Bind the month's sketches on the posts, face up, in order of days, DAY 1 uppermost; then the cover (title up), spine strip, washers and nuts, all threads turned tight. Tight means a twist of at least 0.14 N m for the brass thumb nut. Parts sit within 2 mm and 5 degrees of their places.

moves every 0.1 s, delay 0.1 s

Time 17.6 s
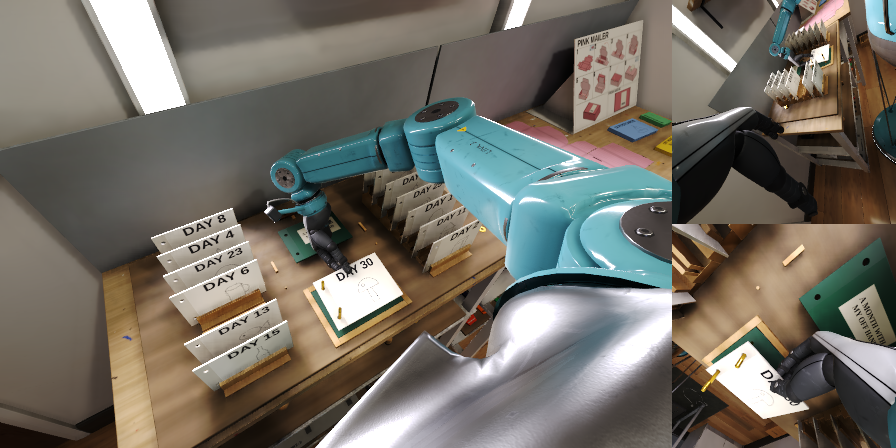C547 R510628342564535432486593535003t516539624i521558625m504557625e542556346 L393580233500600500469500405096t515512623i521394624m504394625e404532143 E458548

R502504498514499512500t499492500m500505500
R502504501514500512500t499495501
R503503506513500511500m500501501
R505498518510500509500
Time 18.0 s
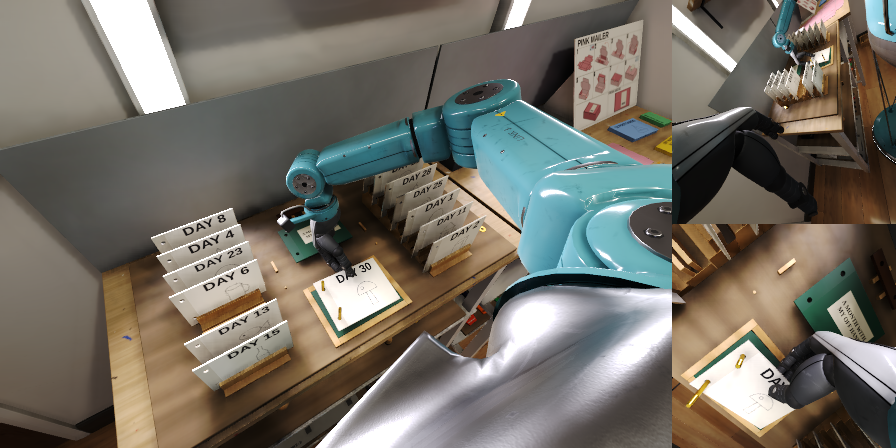C547 R511631342556560443470579553014t515532624i521561625m504562625e555551347 L393580233500600500469500405096t515512623i521394624m504394625e404532143 E458548

R506491527507500507500
R504475524506500505500
R503460516506500503500
R508453517508500504500
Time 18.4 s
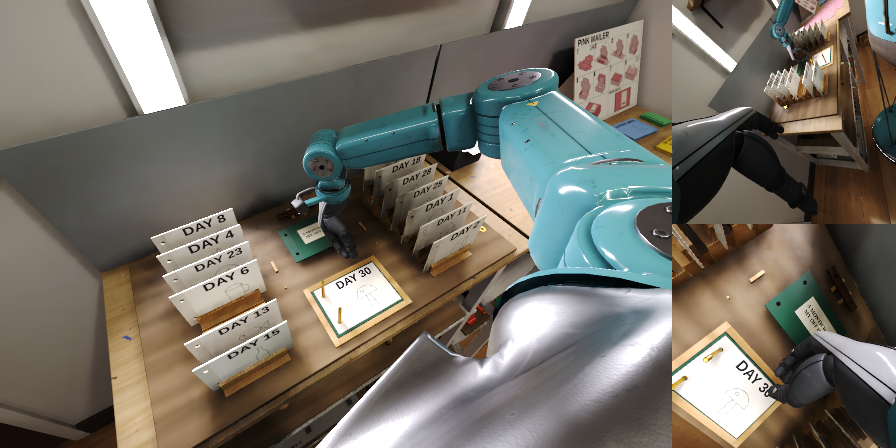C547 R512624352550571450463569562014t515532625i521561625m504562625e563547347 L393580233500600500469500405096t515512623i521394624m504394625e404532142 E458548

R516453523509500505500e529478494
R524457531509500505500e532479491
R528461537510500506500
R531466540512499507500
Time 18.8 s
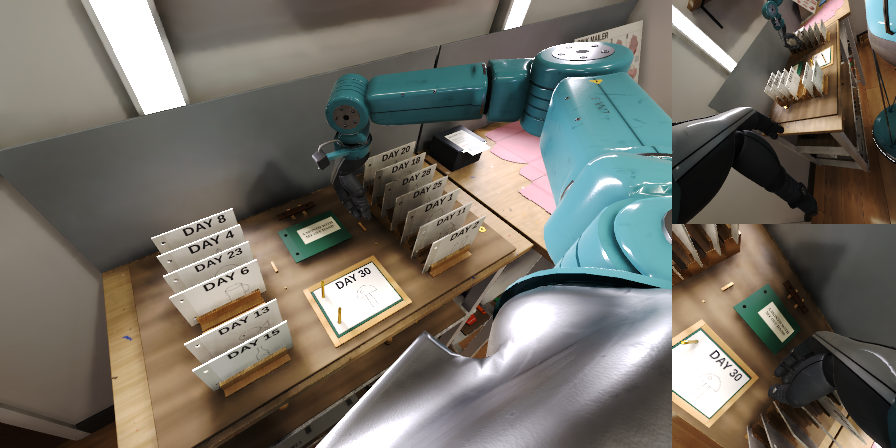C547 R520605364543581460458557570014t515532625i521561625m504562625e575538345 L393580233500600500469500405096t515512623i521394624m504394625e404532143 E458548

R533470539514499508500
R539481536517500510500
R544493532520500511500
R542505527521500512500
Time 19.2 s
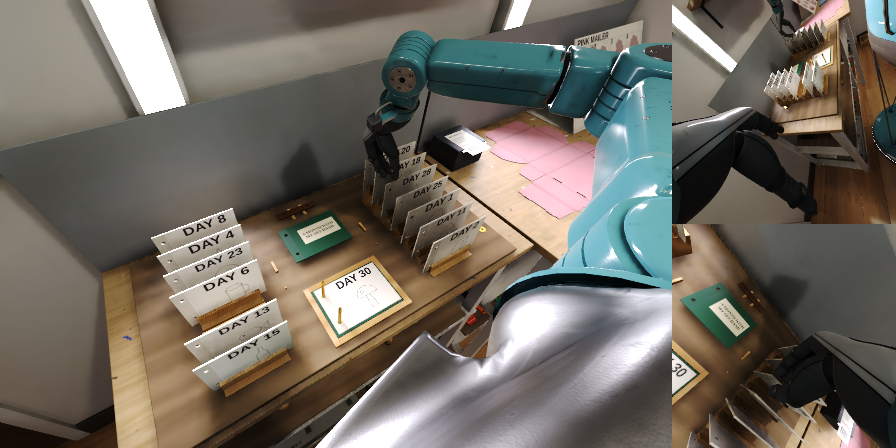C547 R535595381531593481451533581014t515532625i521561625m504562625e592536336 L393580233500600500469500405096t515512623i521394624m504394625e404532143 E458548

R536513522520500512500
R524520514516500509500
R513524507511500506500
R505520502505500503500
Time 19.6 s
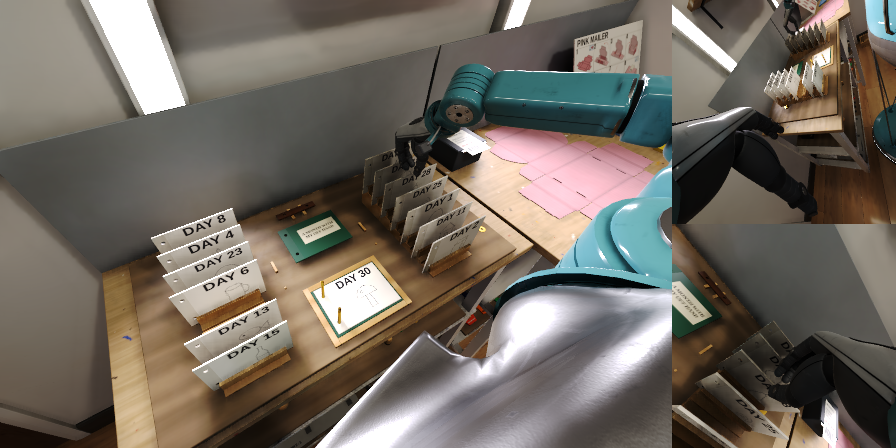C547 R547601390517598506448504586014t515532625i521561625m504562625e607537323 L393580233500600500469500405096t515512623i521394624m504394625e404532143 E458548

R501513500
R500506500
hold
hold
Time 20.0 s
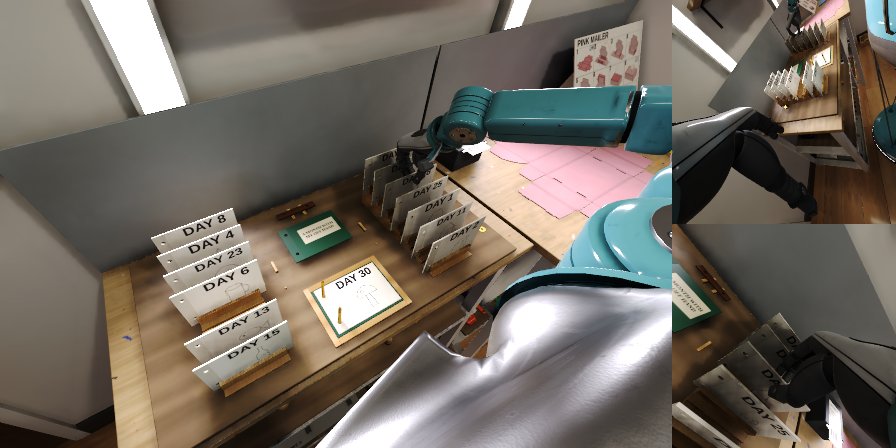C547 R548606390515598509448500586014t515532625i521561625m504562625e608537322 L393580233500600500469500405096t515512623i521394624m504394625e404532143 E458548

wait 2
Rt501511498i501496500m500494499
hold
Rt501511498i500496500m500494499
Ri500495500m500495499
Rt501507498i499495499m500494498
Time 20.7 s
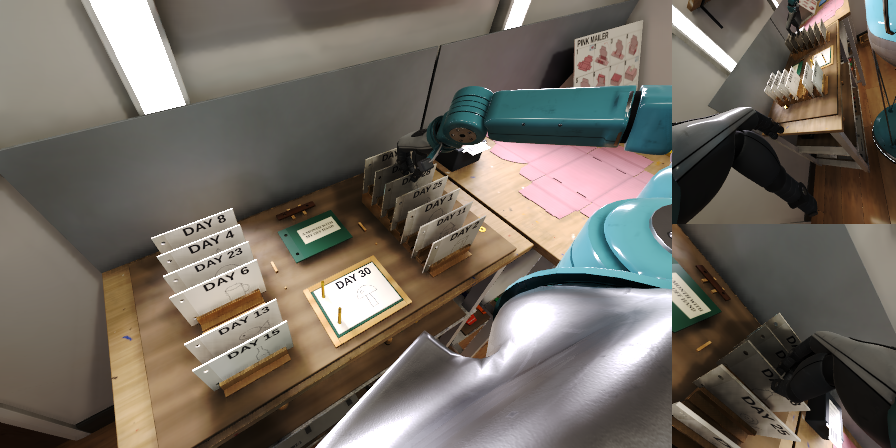C547 R548606390515598509448501586000t516541623i521557625m504557625e608537322 L393580233500600500469500405096t515512623i521394624m504394625e404532143 E458548

Rt501510497i499494499m500493498
Rt501513496i499492498m501493498
Rt501514495i499491497m501492497
Rt501517493m501491495
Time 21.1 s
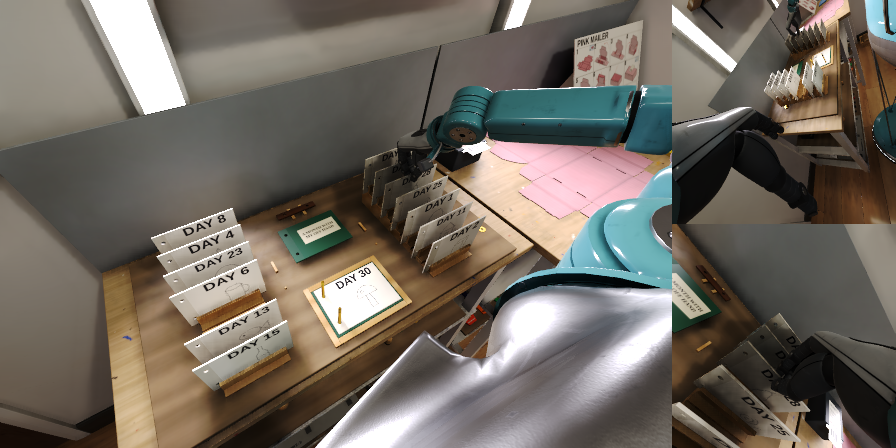C547 R548606390515598509448500586000t516542624i521555626m504555625e608537322 L393580233500600500469500405096t515512623i521394624m504394625e404532143 E458548

Ri500492497
hold
hold
hold
R500495500
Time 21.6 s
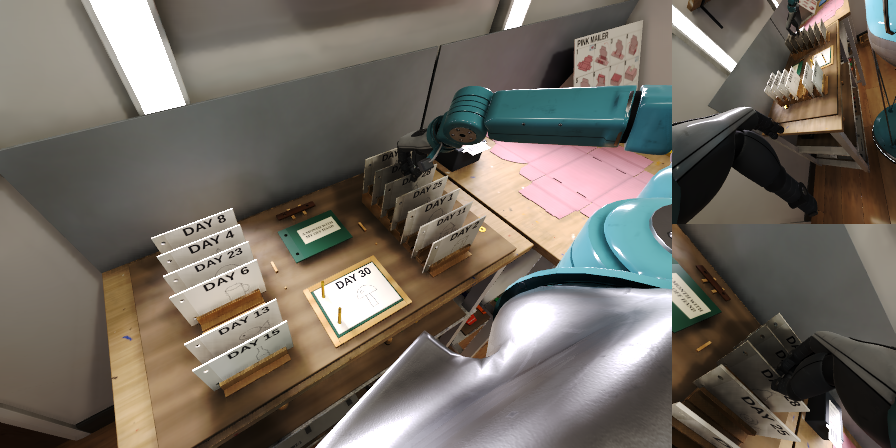C547 R548606390515598509448500586000t516542624i522555626m505554625e608537322 L393580233500600500469500405096t515512623i521394624m504394625e404532143 E458548

R499487500
R496474501498500499500
R493462502494500496500
R488453502489501493500
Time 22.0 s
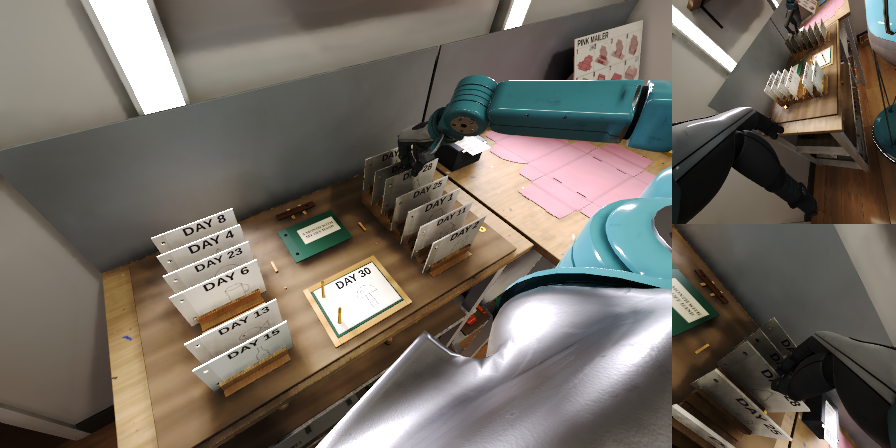C547 R547600390516598508448502586000t516542624i522555626m505554625e608536322 L393580233500600500469500405096t515512623i521394624m504394625e404532143 E458548

R483451499486500491500
R477463489483500490500
R472481477481500489500
R467498466481500489500e465493526
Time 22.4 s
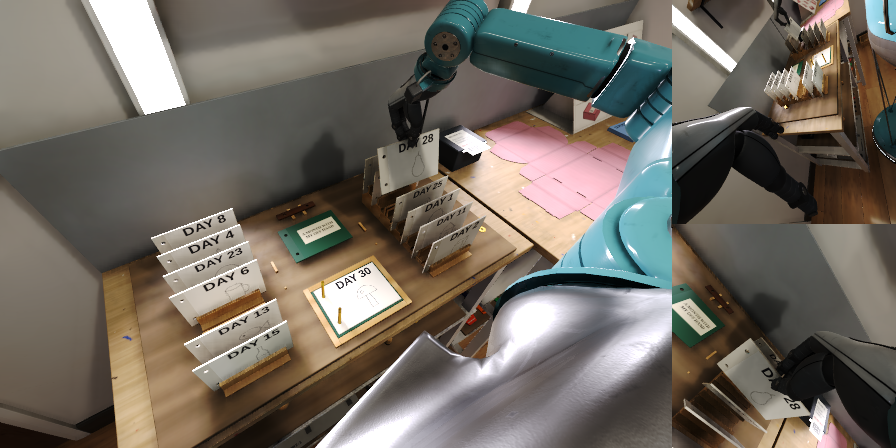C547 R541582388527596488450524583000t516542624i522555626m505554625e599535331 L393580233500600500469500405096t515512623i521394624m504394625e404532143 E458548

R464510459480500488500e463494524
R464515456480500488500e461497522
R464517457480500488500
R467519460480500488500
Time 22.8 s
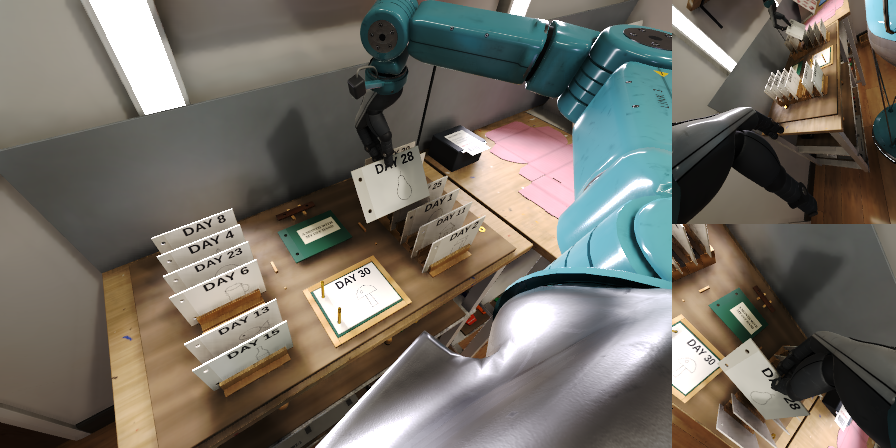C547 R527584370543582462457555571000t516542624i522555626m505554625e583533342 L393580233500600500469500405096t515512623i521394624m504394625e404532143 E458548

R472524464479501488500
R479531471478501487500
R484536477478501487500
R486539479478501487500
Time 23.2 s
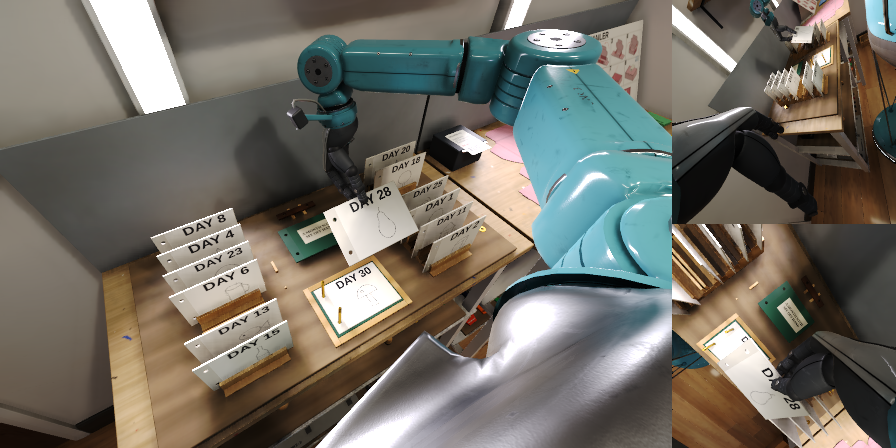C547 R515593354556557440471582550000t516542624i522555626m505554625e564537348 L393580233500600500469500405096t515512623i521394624m504394625e404532143 E458548

R488539479478500487500
R490536482479500488500
R492532487482501489500
R496524493487501491500
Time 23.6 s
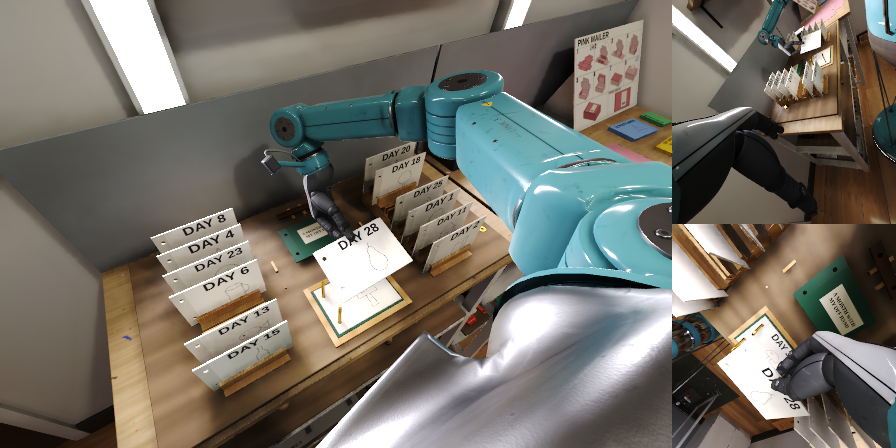C547 R510608345564522426489597520000t516542624i522555626m505554625e544549348 L393580233500600500469500405096t515512623i521394624m504394625e404532142 E458548

R499515497492500494500
R500506499497500497500
hold
R500500501
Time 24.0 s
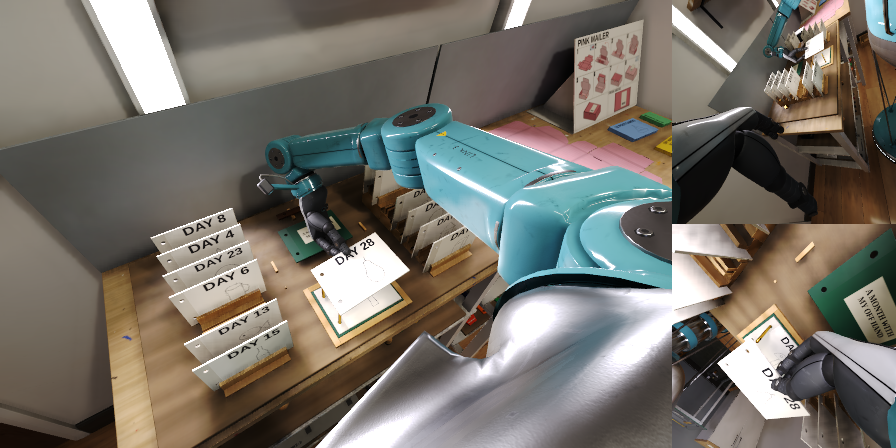C547 R509614342564505424499600506000t516542624i522555626m505554625e534557344 L393580233500600500469500405096t515512623i521394624m504394625e404532142 E458548

hold
hold
hold
R500502500
R500506500501501501500
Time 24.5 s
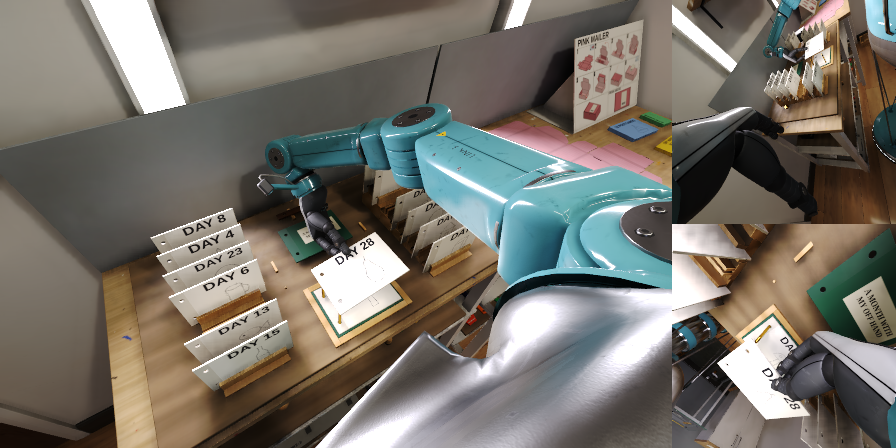C547 R509614342564506424499600507000t516542624i522555626m505554625e534557344 L393580233500600500469500405096t515512623i521394624m504394625e404532143 E458548

R501509500502501501500
R501510500502501501500e499500499
R500509500e497500499
R500508500
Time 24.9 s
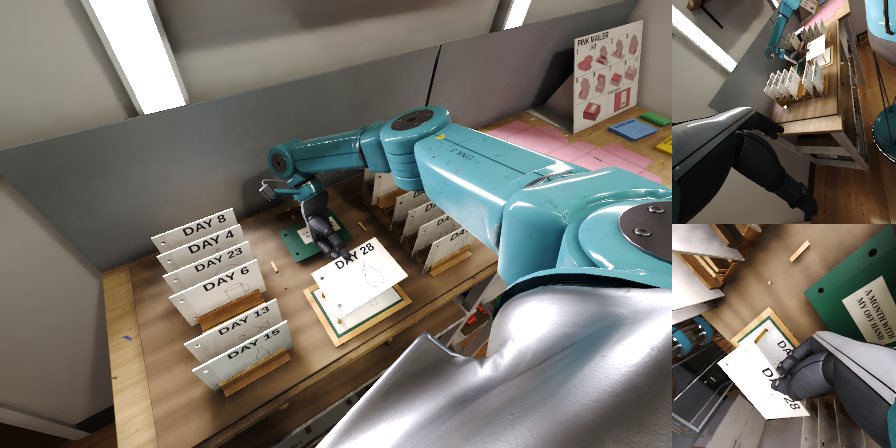C547 R509618342563508423498600509000t516542624i522555626m505554625e534558344 L393580233500600500469500405096t515512623i521394624m504394625e404532143 E458548

R501508500
R500507500501500500500
R500509500504499499500
R499511500506499499500
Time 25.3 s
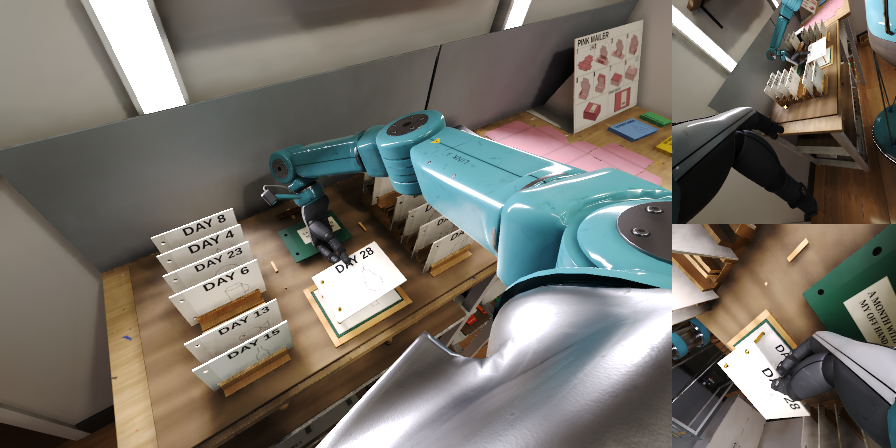C547 R510622342563509423498599510000t516542624i522555626m505554625e533559343 L393580233500600500469500405096t515512623i521394624m504394625e404532142 E458548

R499511499506499499500
R499509499505499498500
R499505500503500499500
R500501500
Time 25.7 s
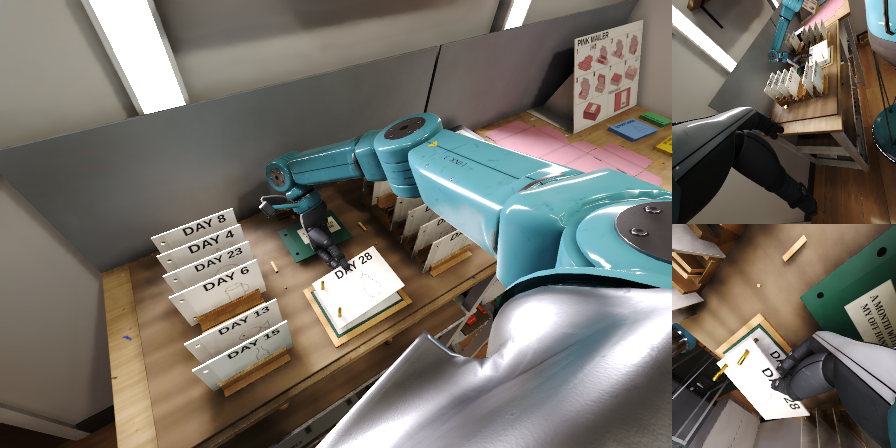C547 R509626342565514425500598518000t516542624i522555626m505554625e532560343 L393580233500600500469500405096t515512623i521394624m504394625e404532143 E458548

hold
hold
R500501500503499502500t499503499i499493498m500498499
R501502500506498504500t500501500i500498500m500499500
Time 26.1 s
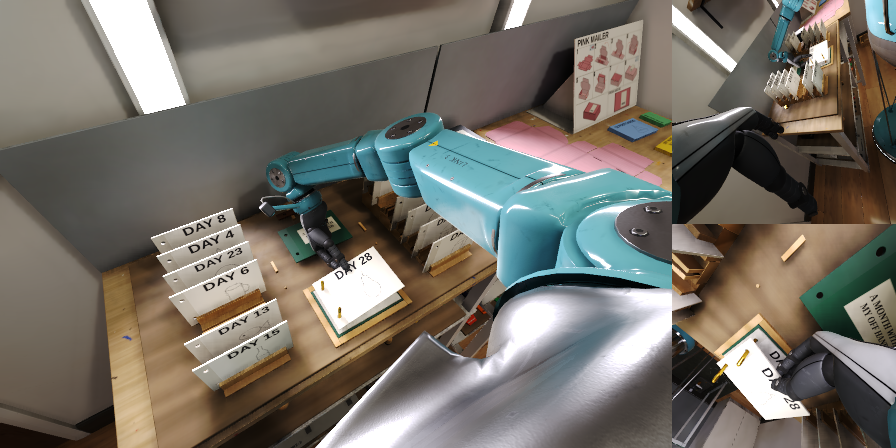C547 R509626342565515425500598519000t516542624i522555626m505554625e533560343 L393580233500600500469500405096t515512623i521394624m504394625e404532143 E458548

R502502499510498507500t500499500i500501500m500501500
R502503498512498509500i500502500
R502504497513499511500t500499499i500503499m500501499
R502504497514499512500i500503500m500501499
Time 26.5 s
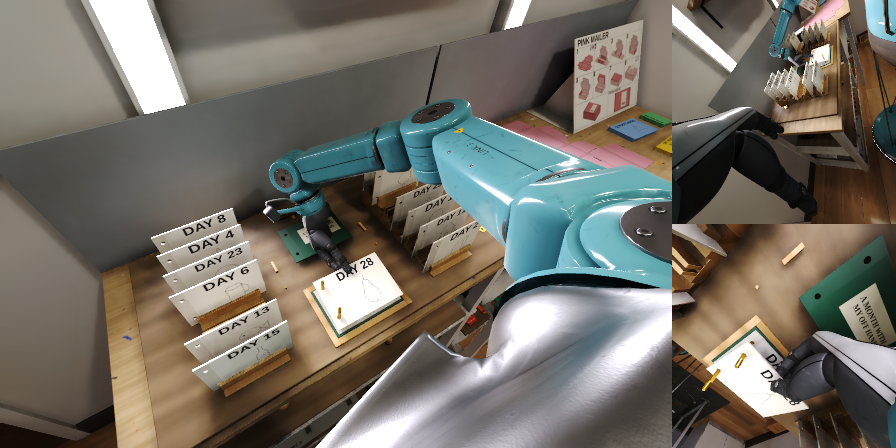C547 R510628342564533431488593533002t516540624i522556626m504557625e541556346 L393580233500600500469500405096t515512623i521394624m504394625e404532143 E458548

R502503497514499512500t500495500i500506500m500505499
R502503499513499512500t500493500m500505500
R503503504512500511500t499493501i500503500m500505501e525490500
R504502511511500510500t499496501m500502501e522490500
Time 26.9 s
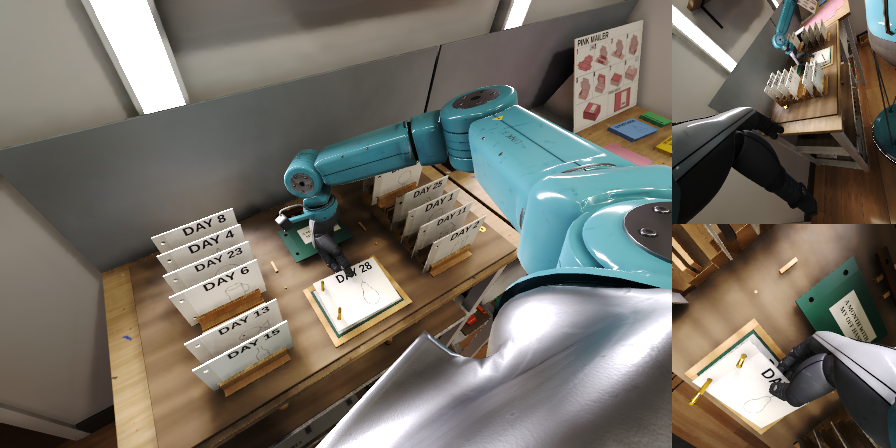C547 R510631342557557441471581551012t516534624i522562626m504562625e554552347 L393580233500600500469500405096t515512623i521394624m504394625e404532143 E458548

R505495521509500507500i499499499
R506487527507500505500i499499500m500499500
R505471522506500504500t500501500m500498500
R505458512506500503500
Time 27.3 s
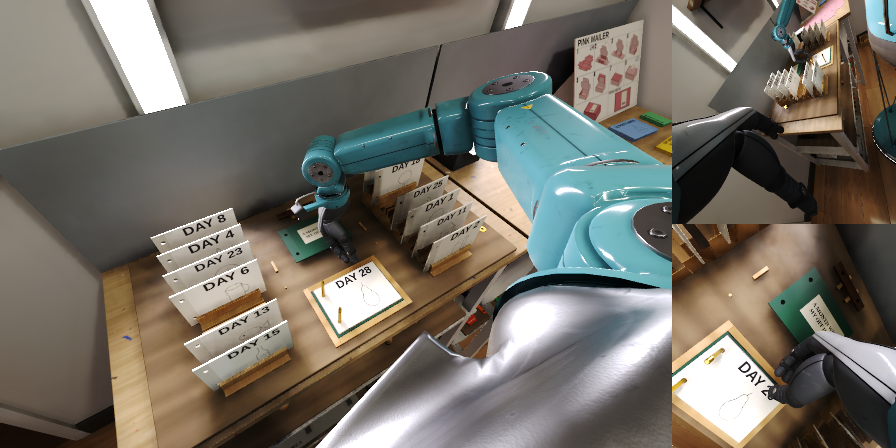C547 R512627351550570449464570561015t515532625i521561626m504563626e562548347 L393580233500600500469500405096t515512623i521394624m504394625e404532142 E458548

R513453512507500504500
R524456517509500505500
R533460524510500506500
R538464528510500506500
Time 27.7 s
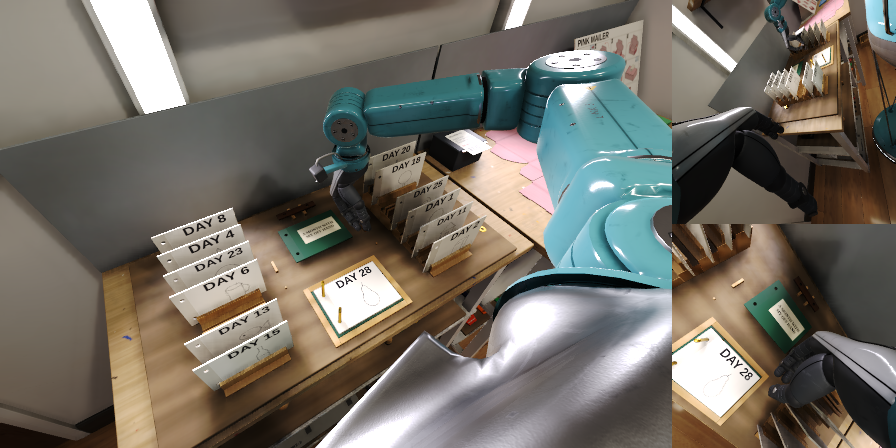C547 R520608358545579459459559569014t515532625i521561626m504561626e575540345 L393580233500600500469500405096t515512623i521394624m504394625e404532142 E458548

R540470529512500507500
R541476528514500508500
R543487526518500510500
R544498524520500511500
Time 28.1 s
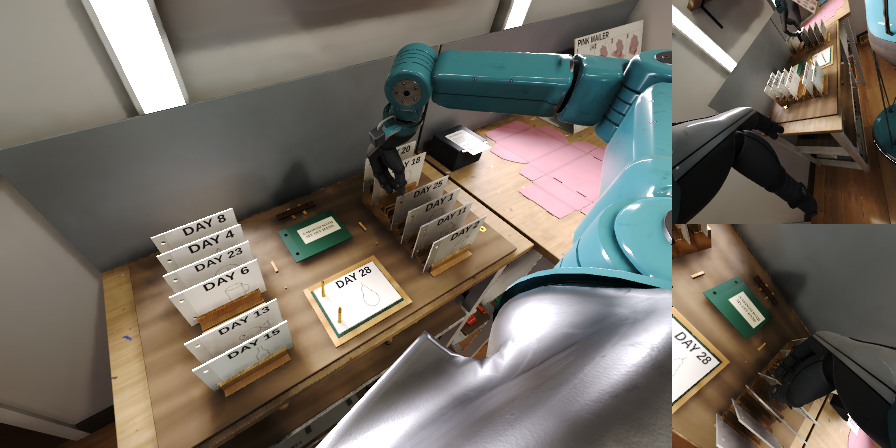C547 R537597371534591475453539579014t515532625i521561626m504561626e595537335 L393580233500600500469500405096t515512623i521394624m504394625e404532142 E458548

R540508521520500512500
R532515517519500511500e531502462 Le499500500
R521520510515500508500
R511522505510499506500
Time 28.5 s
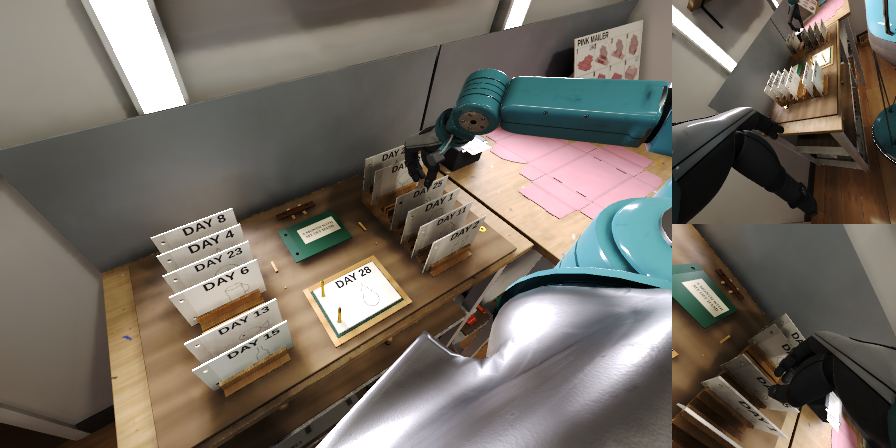C547 R552601381519598503449507586014t515533625i521561626m504561626e611536318 L393580233500600500469500405096t515512623i521394624m504394625e404532143 E458548

R505519502
R501513500
hold
hold
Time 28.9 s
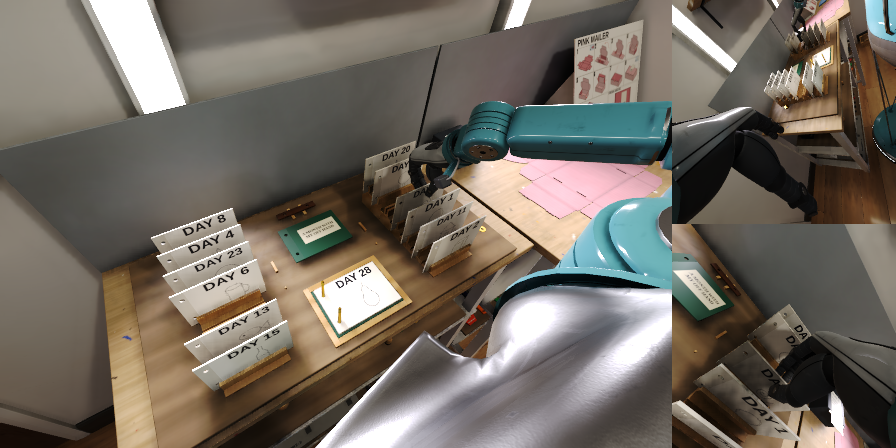C547 R553608381515599509448500586014t515532625i521561626m504561626e614537314 L393580233500600500469500405096t515512623i521394624m504394625e404532142 E458548

R500500500
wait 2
Rt501511498i501495499m500494499
hold
Rt501511498i500495500m500494499
Ri499495499m500495499
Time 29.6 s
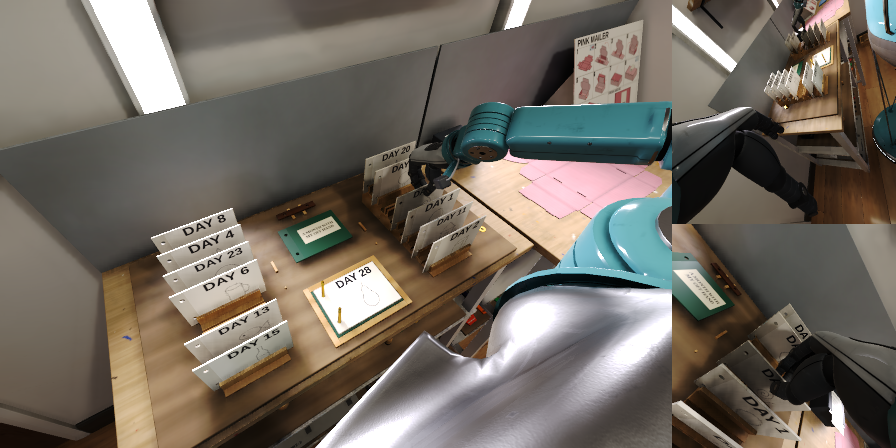C547 R553608381515599509448500586003t516540624i522558625m504557625e613537315 L393580233500600500469500405096t515512623i521394624m504394625e404532143 E458548

Rt501508498i499495499m500493498
Rt501511497i499493498m500492497
Rt502515495i500492498m500491496
Rt502517493i500491496m500491495
Ri500491496
hold
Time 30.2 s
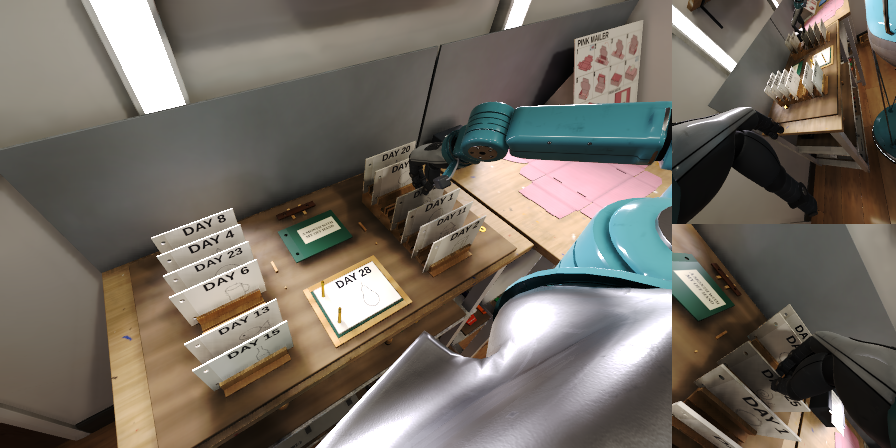C547 R553608381515599509448500586000t516542624i521555625m503554625e613537315 L393580233500600500469500405096t515512623i521394624m504394625e404532143 E458548

hold
R500495500
R499487501
R497474502498501499500
R494463502495501496500
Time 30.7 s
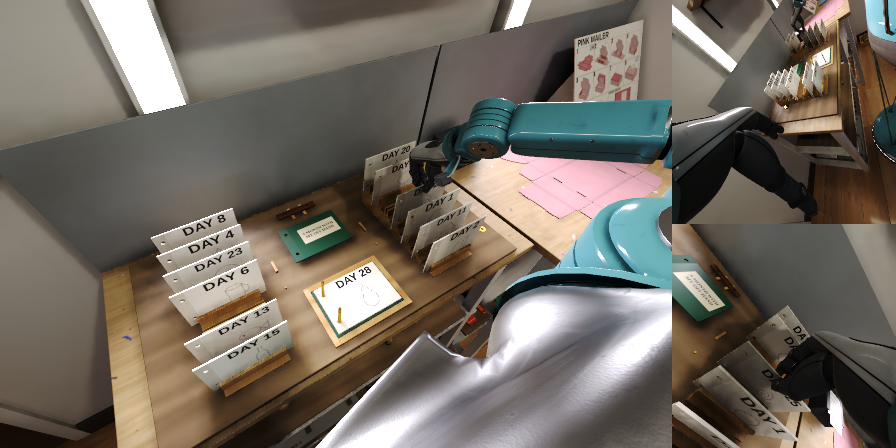C547 R553606382515599509448500586000t516542624i522555625m503554625e614537314 L393580233500600500469500405096t515512623i521394624m504394625e404532142 E458548

R489454502490500494500
R484452500486500492500
R477463491483500490500
R470479482481500489500
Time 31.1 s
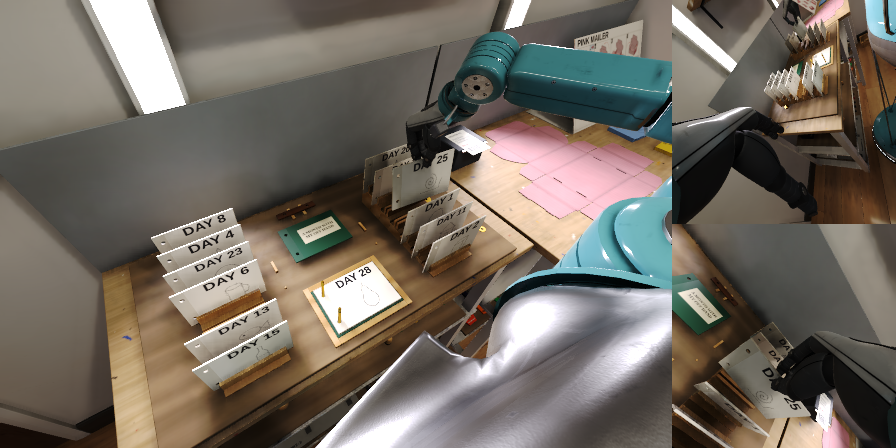C547 R549587382523597495450516585000t516542624i522555625m503554624e609535320 L393580233500600500469500405096t515512623i521394624m504394625e404532143 E458548

R464497473480500488500
R460509466480500488500e458497535
R458516462480500488500
R459516463480500488500
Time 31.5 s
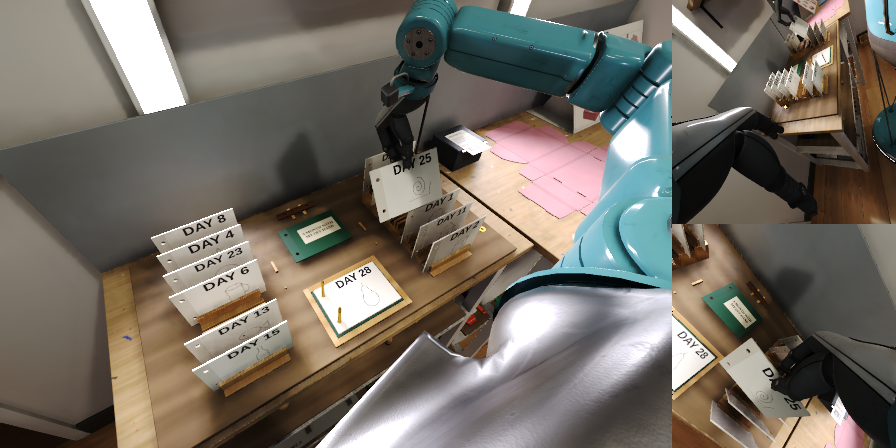C547 R535584369539587468455548575000t516542624i522555625m503554624e593535336 L393580233500600500469500405096t515512623i521394624m504394625e404532142 E458548

R463520466479500487500
R467524471479500488500
R474529476479501488500
R480533481479501488500
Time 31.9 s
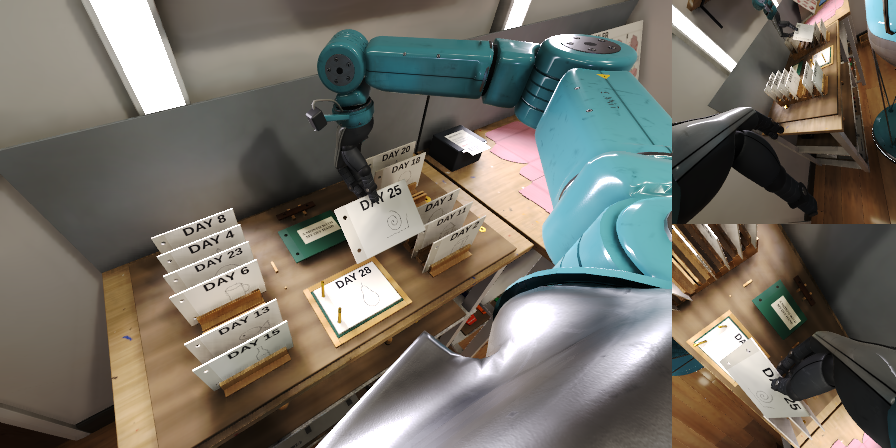C547 R519592354553564445466576556000t516542624i522555625m503554624e572537346 L393580233500600500469500405096t515512623i521394624m504394625e404532143 E458548

R484535484478501488500
R485536485479501488500
R487534487480500488500
R490530490482500489500e455525493
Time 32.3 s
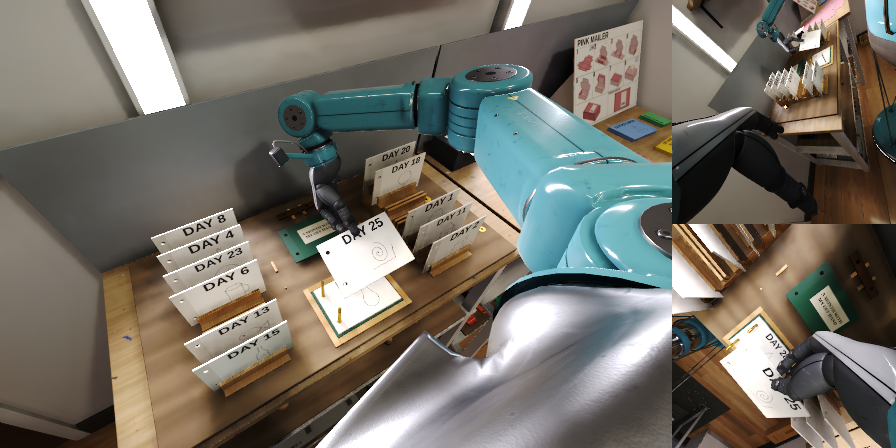C547 R512605345561533428483594529000t516542624i522555625m503554624e551547348 L393580233500600500469500405096t515512623i521394624m504394625e404532142 E458548

R495522494488501491500e465517493
R498513498493501494500e477510494
R500506500
hold
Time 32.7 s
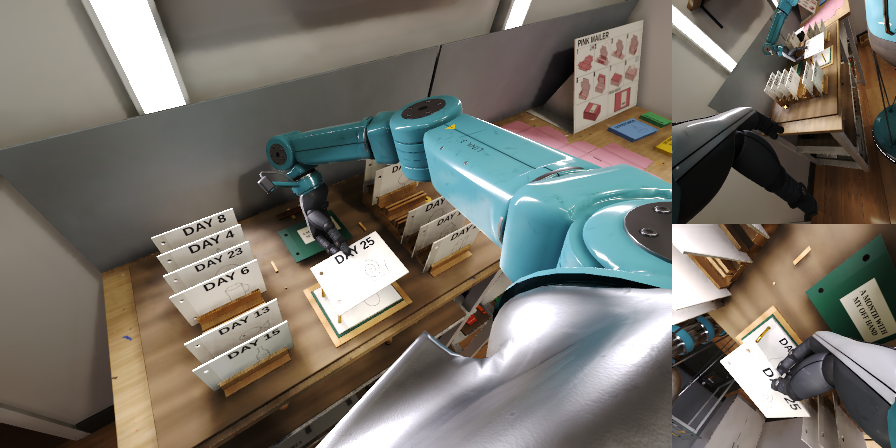C547 R509614342564509424497600509000t516542624i522555625m503554624e536555345 L393580233500600500469500405096t515512623i521394624m504394625e404532142 E458548

hold
hold
hold
R500503500
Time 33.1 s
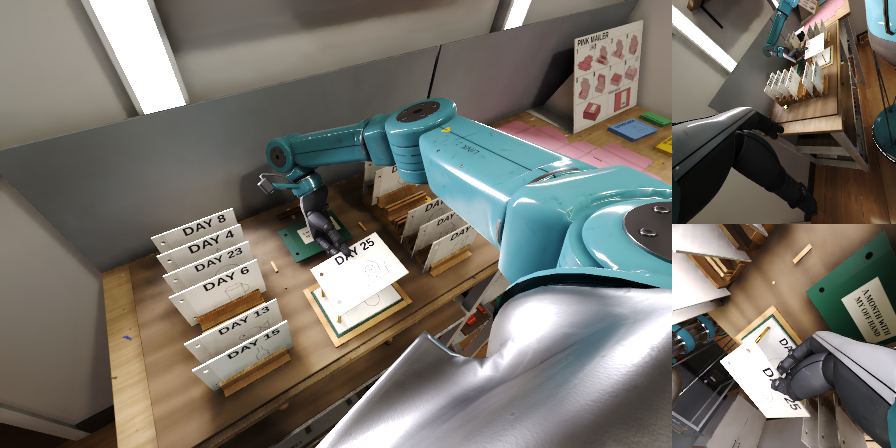C547 R509614342564508423497600508000t516542624i522555625m503554624e535556345 L393580233500600500469500405096t515512623i521394624m504394625e404532143 E458548

R500506500
R500508500
R500509500
R500508500
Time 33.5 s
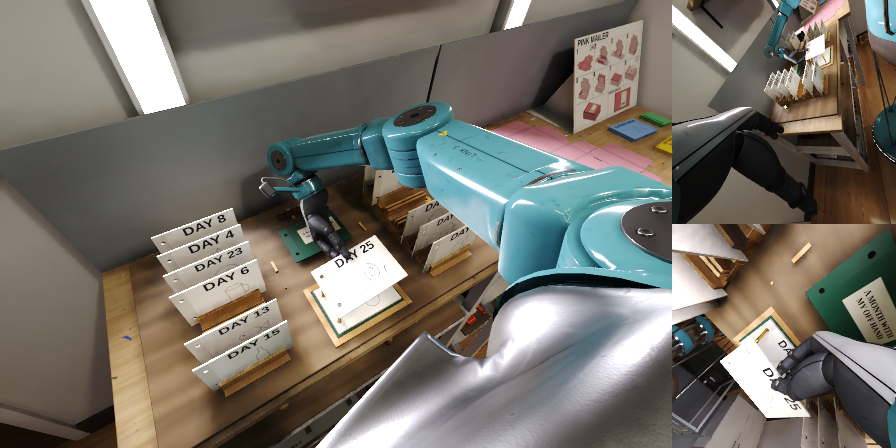C547 R509617342564508423497600508000t516542624i522555625m503554624e535557345 L393580233500600500469500405096t515512623i521394624m504394625e404532143 E458548

R500507500
R500507500
R501508500
R500510500502500499500
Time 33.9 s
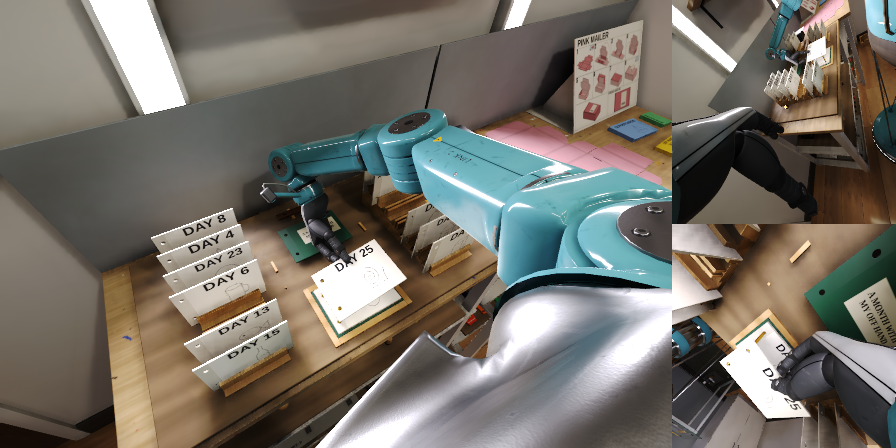C547 R509620342564508423497600509000t516542624i522555625m503554624e533559344 L393580233500600500469500405096t515512623i521394624m504394625e404532143 E458548

R499512499503499498500
R499512499504499497500
R500510500504500497500
R500505500
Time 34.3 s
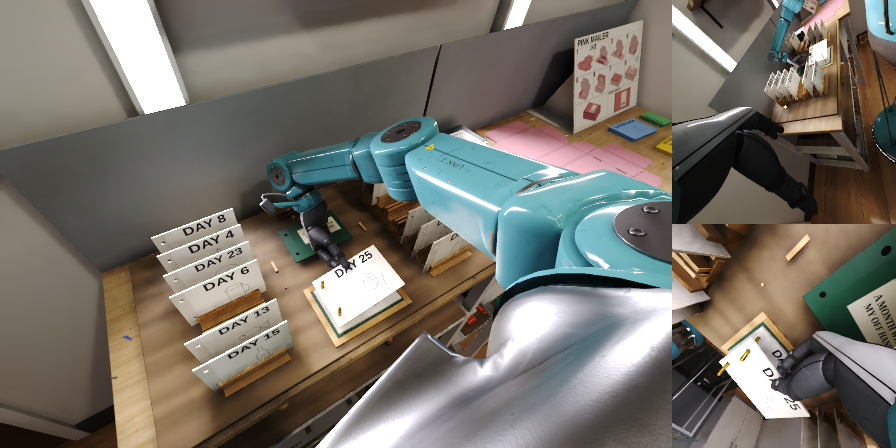C547 R509625342565510424500599513000t516542624i522555625m503554624e531561342 L393580233500600500469500405096t515512623i521394624m504394625e404532143 E458548

hold
hold
R500501500503499502500t499502499i499493497m501494497
R501501500506499504500t500501500i500498499m500498499
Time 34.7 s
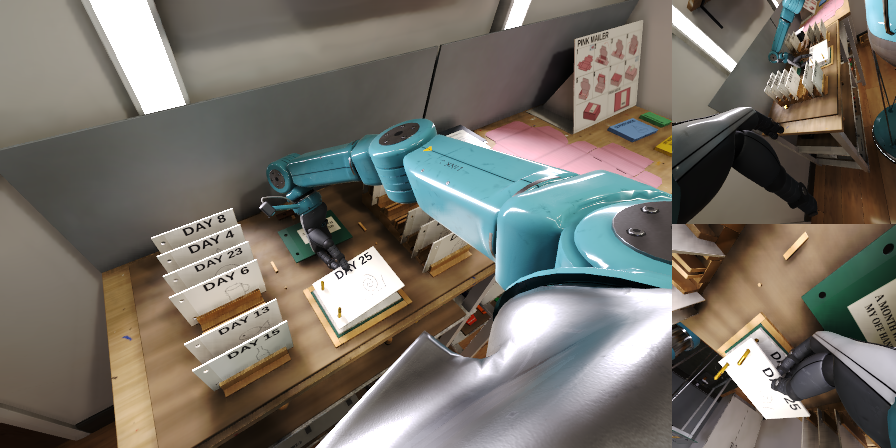C547 R509626342565511424501599515000t516542624i522555625m503554624e531562342 L393580233500600500469500405096t515512623i521394624m504394625e404532143 E458548

R502502499510498506500t500500499i500501500m500501500
R502503498514498509500t500501499i500503500m500502500
R501503498515498510500t500500499i500503501m500502500
R501502498515499511500t500499500i500503500m500502499e529484507
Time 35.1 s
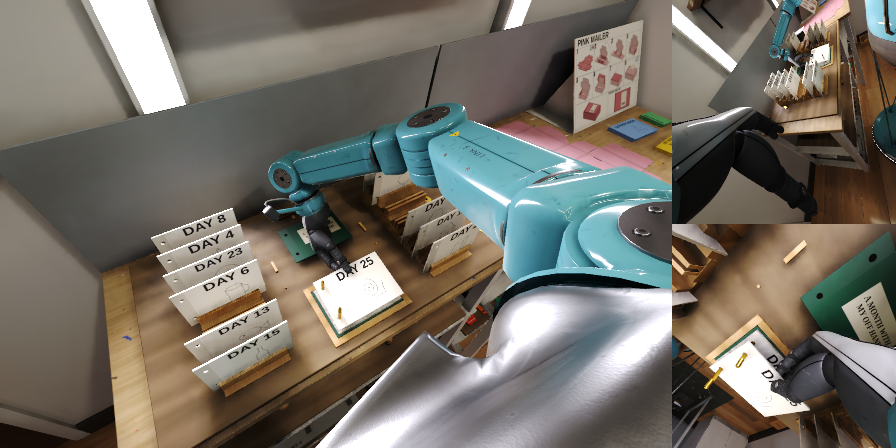C547 R510628342565530430490595531002t516540624i522556625m503556625e540558345 L393580233500600500469500405096t515512623i521394624m504394625e404532142 E458548

R502502498514499512500t500495500i500505500m500504499
R502502498513500512500t500493501i500503500m501505500
R503502501513500512500
R503501506512500511500
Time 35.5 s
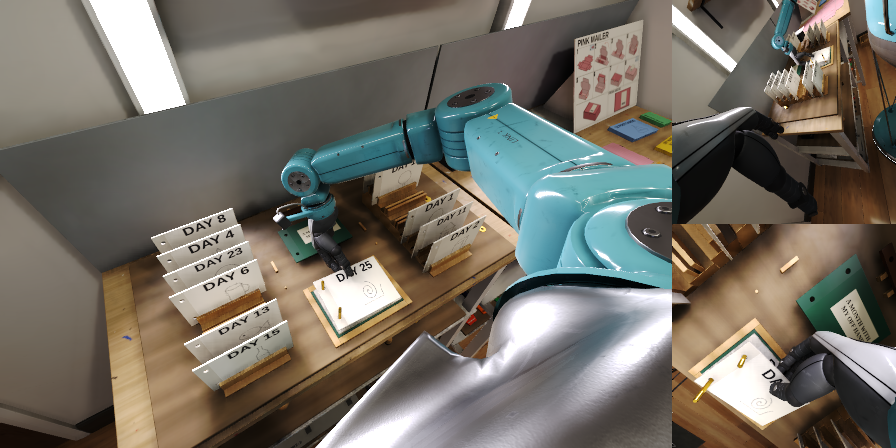C547 R510630341558554439474583549012t516534624i522561625m504561625e552552347 L393580233500600500469500405096t515512623i521394624m504394625e404532143 E458548

R505498517510499508500m500500501
R507492527508499506500
R504477524506500505500m500499500
R497463514506500504500i499500500
